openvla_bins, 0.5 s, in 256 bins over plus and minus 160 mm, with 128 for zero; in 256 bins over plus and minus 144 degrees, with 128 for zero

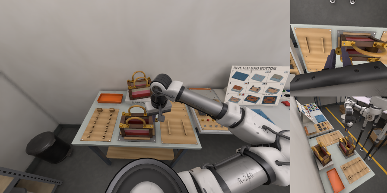R 59 117 526, 0 71 70, -97 17 -16, 18. Base. Camera 666, 0 -72 -70

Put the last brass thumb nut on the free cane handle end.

112 143 147 128 116 117 0 128 128 128
